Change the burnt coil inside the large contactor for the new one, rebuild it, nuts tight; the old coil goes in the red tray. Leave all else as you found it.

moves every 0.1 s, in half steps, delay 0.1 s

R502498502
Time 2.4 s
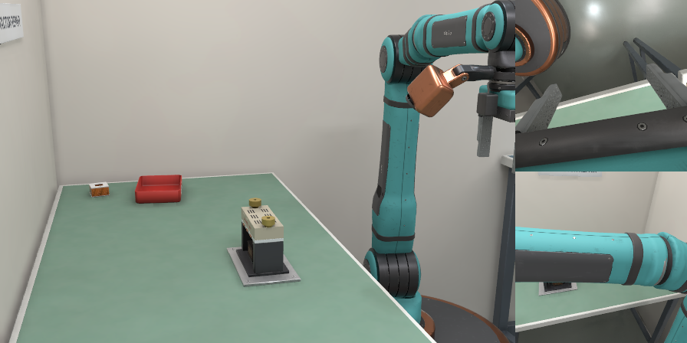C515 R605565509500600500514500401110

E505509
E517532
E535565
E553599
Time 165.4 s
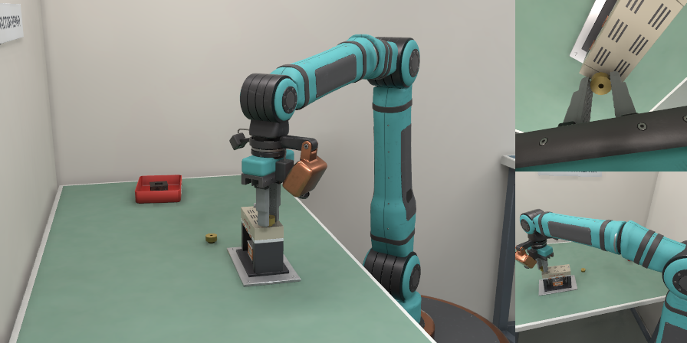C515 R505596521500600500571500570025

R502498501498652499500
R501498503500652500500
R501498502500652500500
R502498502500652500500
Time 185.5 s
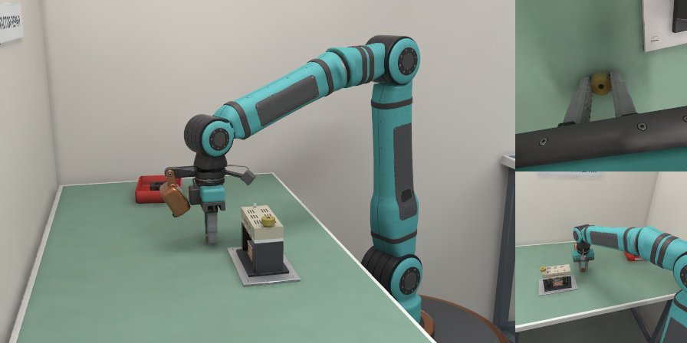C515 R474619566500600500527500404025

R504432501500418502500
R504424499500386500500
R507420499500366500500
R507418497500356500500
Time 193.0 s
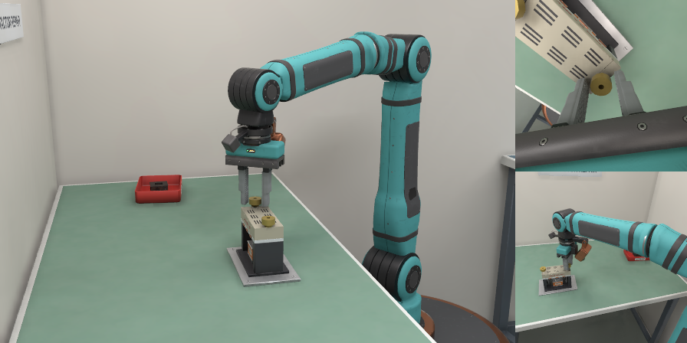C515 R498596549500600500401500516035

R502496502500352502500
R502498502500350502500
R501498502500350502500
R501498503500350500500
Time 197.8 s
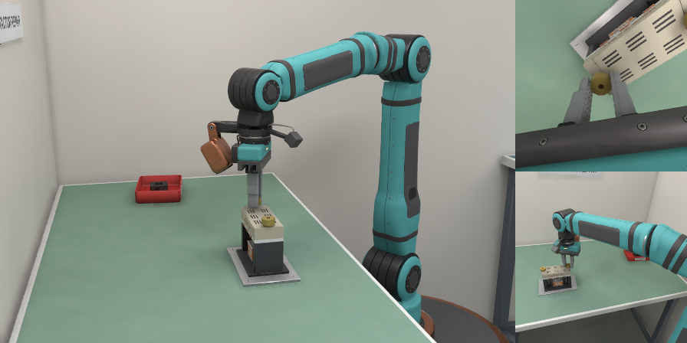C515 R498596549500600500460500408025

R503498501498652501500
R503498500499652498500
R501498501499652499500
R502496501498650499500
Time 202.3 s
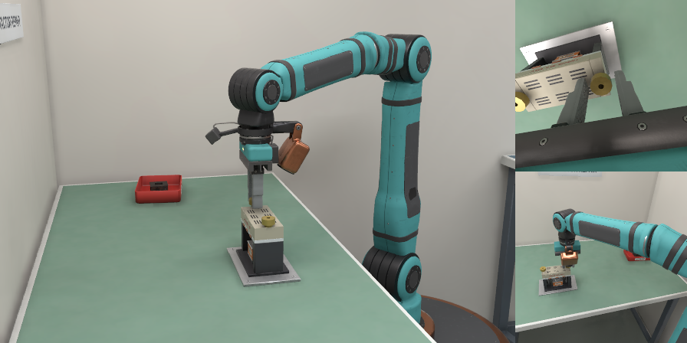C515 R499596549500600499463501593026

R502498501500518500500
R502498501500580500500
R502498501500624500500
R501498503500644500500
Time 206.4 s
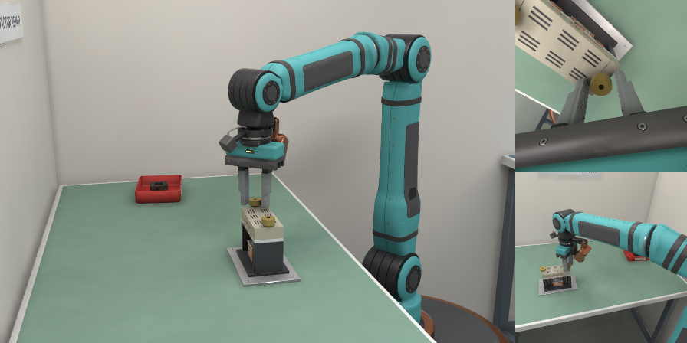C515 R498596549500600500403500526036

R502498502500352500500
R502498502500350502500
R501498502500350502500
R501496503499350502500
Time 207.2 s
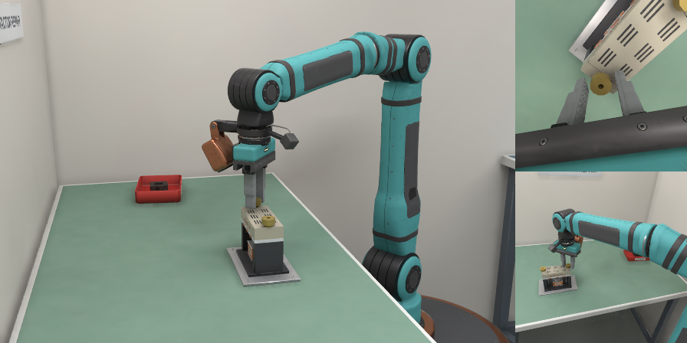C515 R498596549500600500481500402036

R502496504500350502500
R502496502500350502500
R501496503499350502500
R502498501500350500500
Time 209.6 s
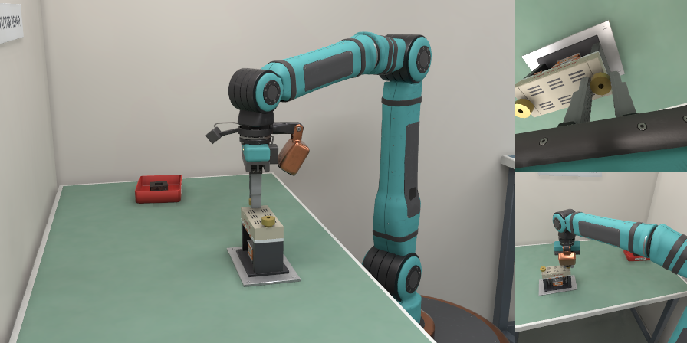C515 R499596549500600500511500599025

R500498502500652498500
R501498502500652500500
R501498502500652500500
R501498501499652499500
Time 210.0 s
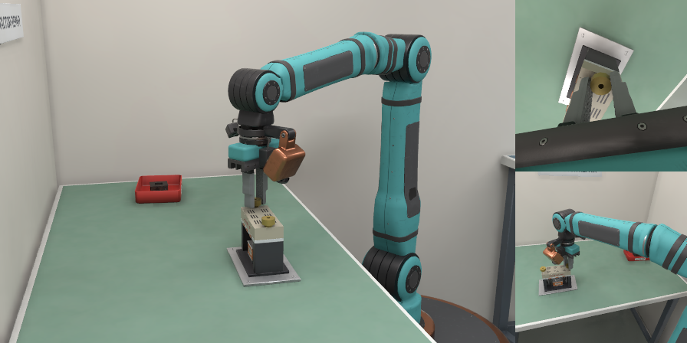C515 R498596549500600500581500558025

R501498503498652499500
R501498503498650499500
R502498502498650500500
R502498502500652500500
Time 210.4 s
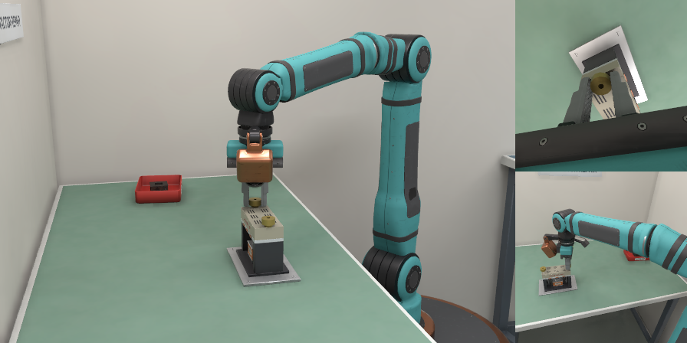C515 R498596549500600500598500479025

R503498503500652500500
R504498502499652498500
R503498503499652499500
R503498502498652499500
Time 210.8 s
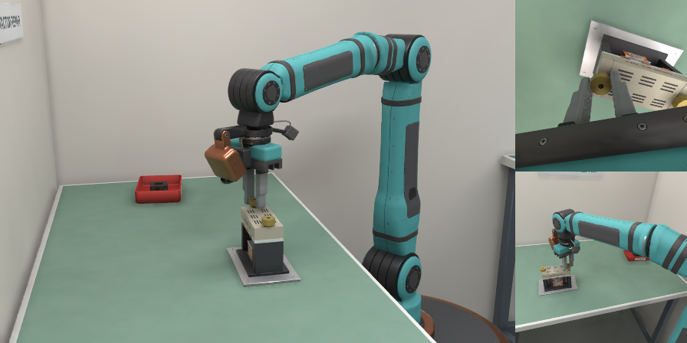C515 R498596549500600500550500413025

R504498502498652499500
R504498503498650500500
R502498502498650500500
R502498502498650500500
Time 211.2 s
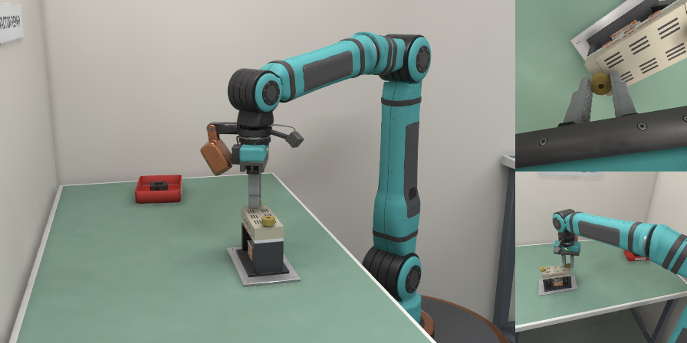C515 R498596549500600500469500405025

R503498501500652500500
R503498500500652500500
R501498501499652499500
R502498501498652499500
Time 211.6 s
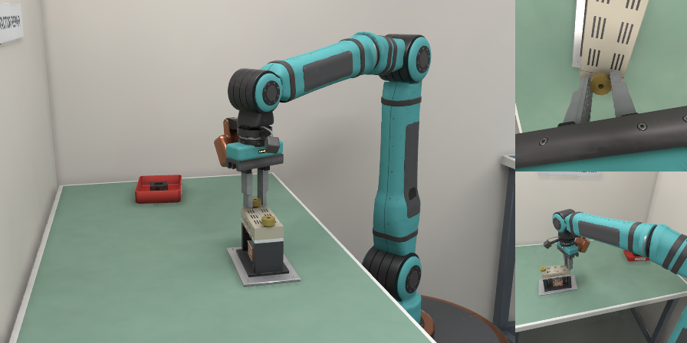C515 R498596549500600500409500459025

R502498501498652499500
R502498500498644500500
R502498502498604500500
R503498501500560500500
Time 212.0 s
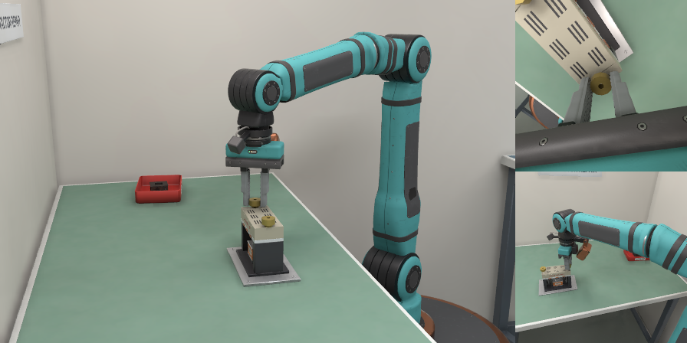C515 R498596549500600500407500538025

hold
hold
hold
hold
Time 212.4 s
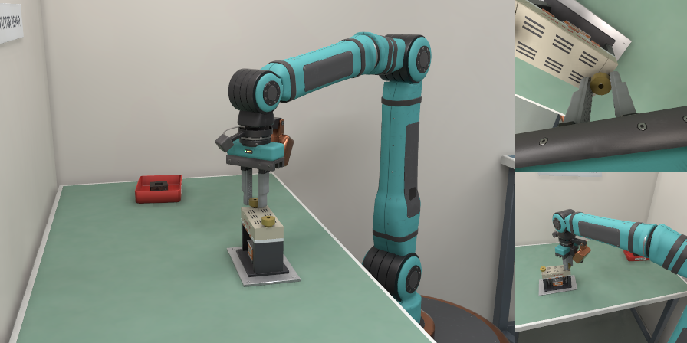C515 R498596549500600500415500553025

hold
R501498502500498500510
R501498502500490500500
R501498502500452500500
R501498502500408500500
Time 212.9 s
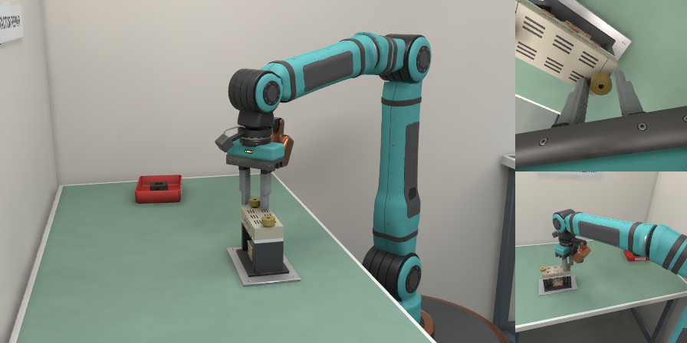C515 R498596549500600500414500551035

R501496502500374500500
R503496501500360500500
R502496502500356500500
R502498502500354500500
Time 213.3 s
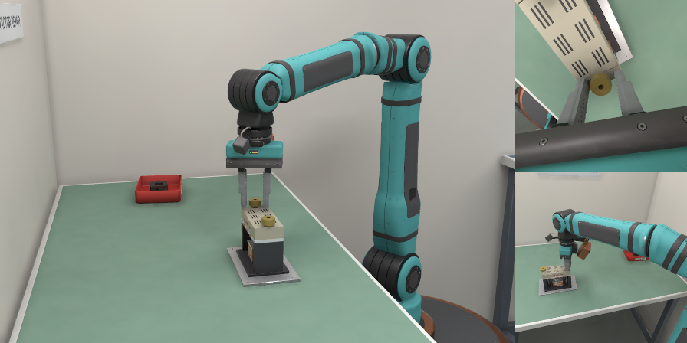C515 R498596549500600500401500488035

R502498502500352502500
R501498503499352502500
R503496502499352502500
R503496503500352500500
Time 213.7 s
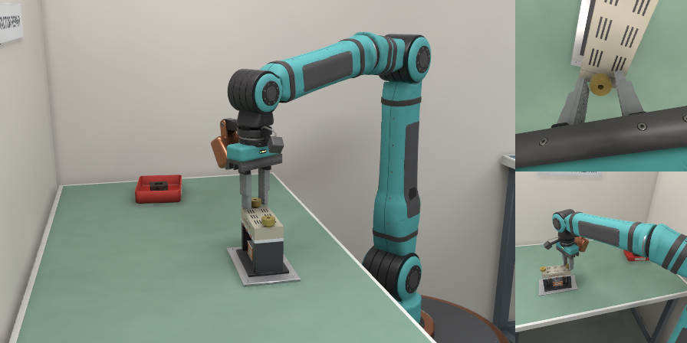C515 R498596549500600500441500420035

R502498503500352500500
R501498502500354500500
R502498502500354502500
R502498502500354502500
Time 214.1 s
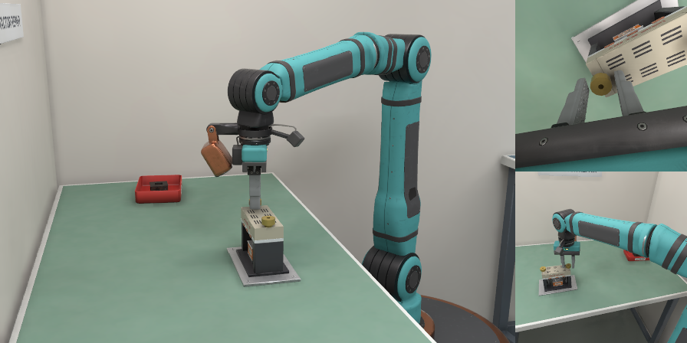C515 R498596549500600500518500402035

R501496502499352502500
R501496503500360500466
R500498503500396500500
R501498502500444500500
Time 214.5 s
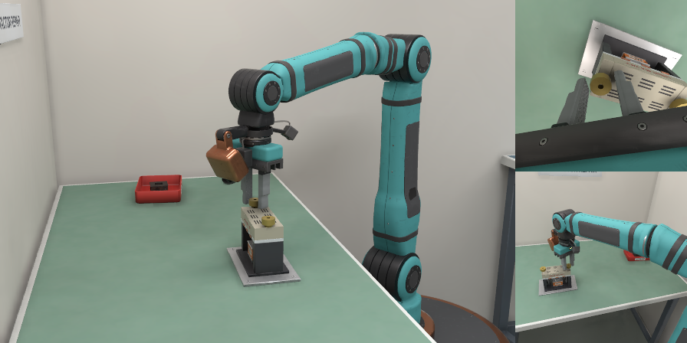C515 R498596549500600500582500443026

R501498502500514500500
R503498501499572498500
R503498501499610498500
R501498502499628498500
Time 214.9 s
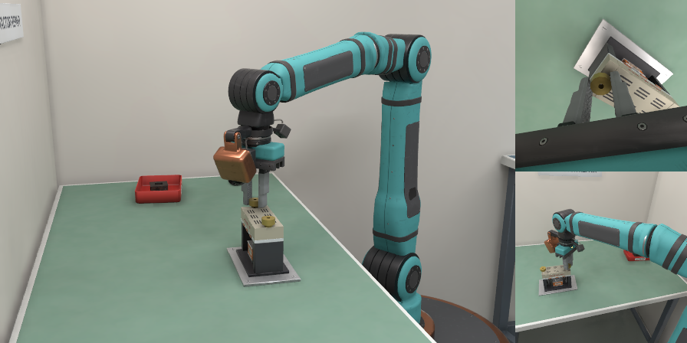C515 R498596549500600500578500438025

R501498501499632499500
R502498501498634499500
R502498501498636499500
R501498502498636499500
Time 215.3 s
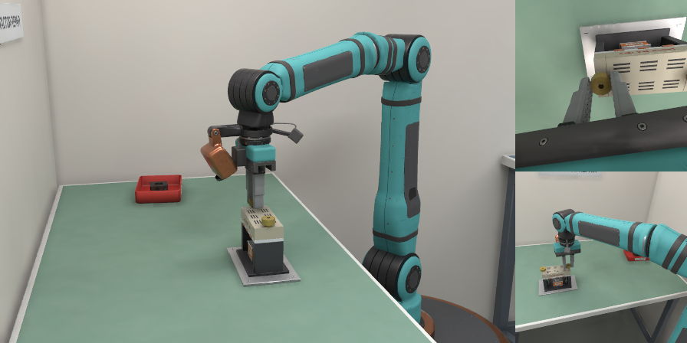C515 R498596549500600500517500402025

R502498502498636500500
R502498502498636500500
R502498501498636501500
R503498501498634501500
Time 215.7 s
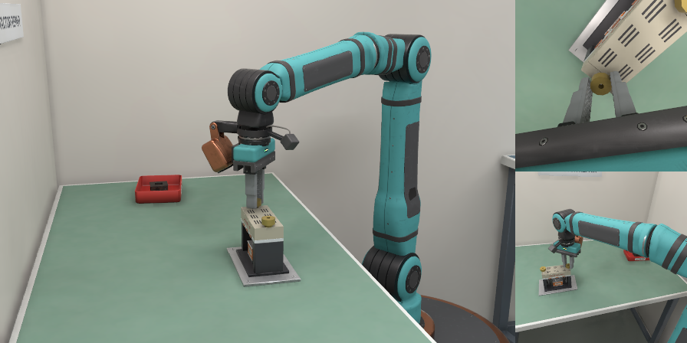C515 R498596549500600500445500416025

R501498502500624500500
R502498501500612500500
R502498501500594500500
R502498501500578500500
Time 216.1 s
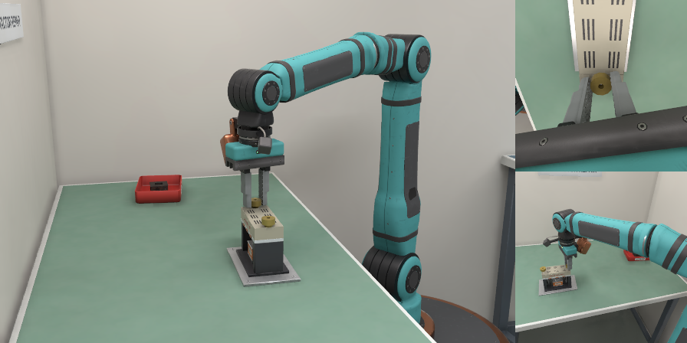C515 R498596549500600500405500469025

R501498502500562500500
R502498502498548500500
R502498502498532500500
hold
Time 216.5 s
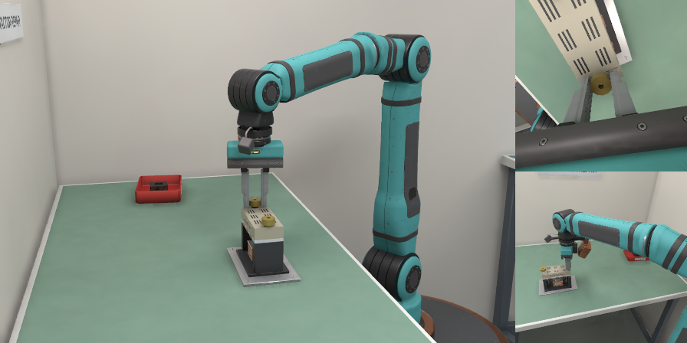C515 R498596549500600500400500502025

hold
hold
hold
R502498502500510500500
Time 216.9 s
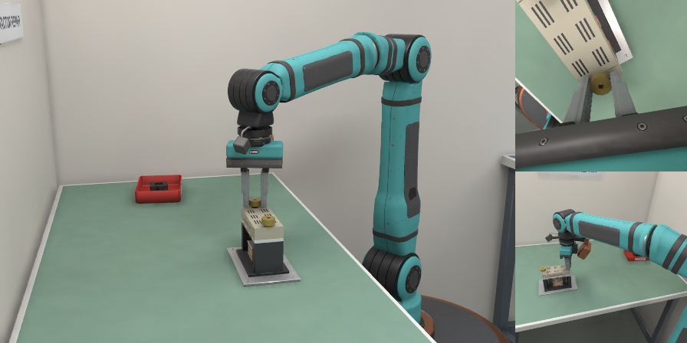C515 R498596549500600500400500507025

R502498502500518500500
R502498502500524500500
R502498502500526500500
hold
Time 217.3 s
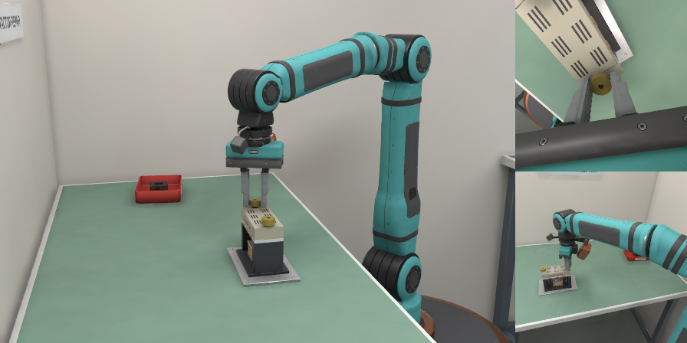C515 R498596549500600500401500517025

R502498502500512500500
hold
hold
hold
R502498502500502500516
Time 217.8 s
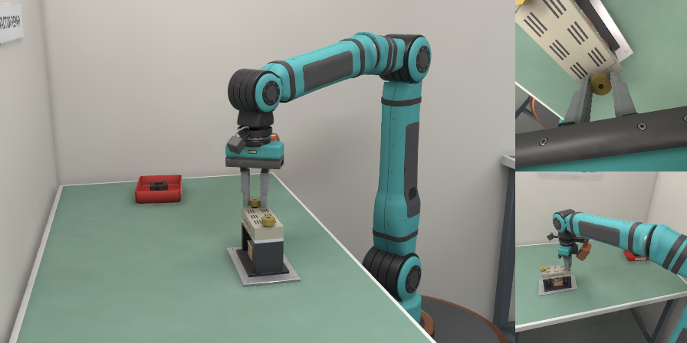C515 R498596549500600500402500521025

hold
hold
hold
hold
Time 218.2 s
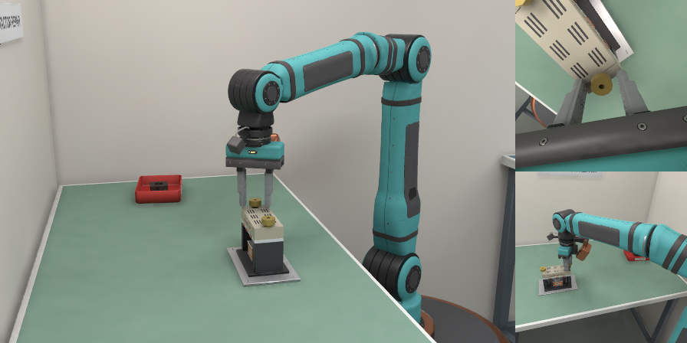C515 R499596549500600500402500522041

hold
R500480502
R500460502
R501438504
R503424503500500500540
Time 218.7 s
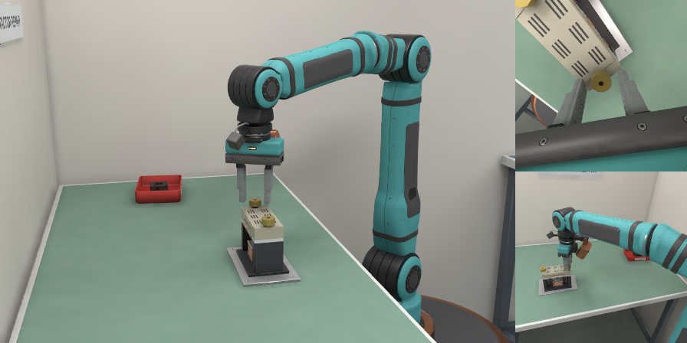C515 R498592549500600500402500522041

R503416503500500500540
R502414502500500500540
R502422502500500500539
R502436502
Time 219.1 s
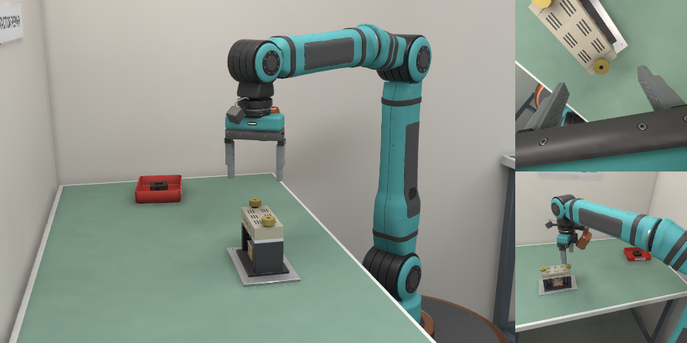C515 R499579549500600500402500522109

R502458502
R503476503
hold
hold
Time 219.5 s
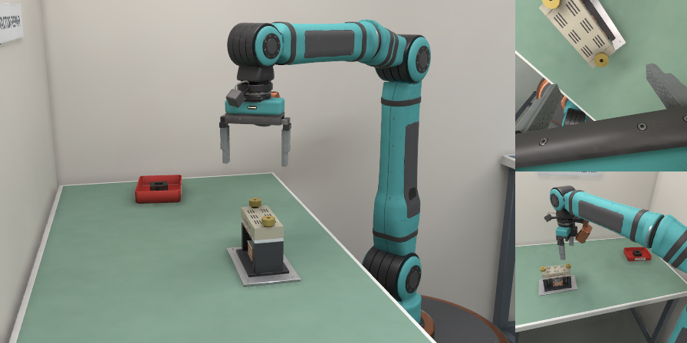C515 R499574549500600500402500522110

R500496502
hold
hold
hold
hold
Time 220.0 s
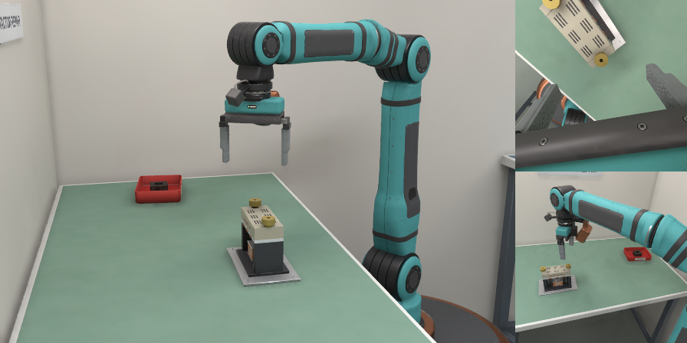C515 R498574549500600500402500522110

hold
hold
hold
hold
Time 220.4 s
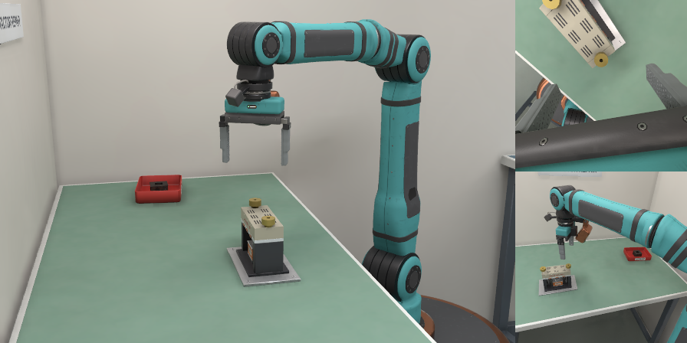C515 R498574549500600500402500522110

hold
hold
hold
hold
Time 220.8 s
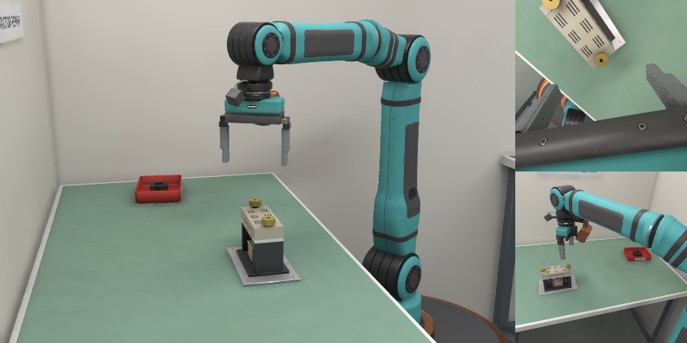C515 R498574549500600500402500522110

done
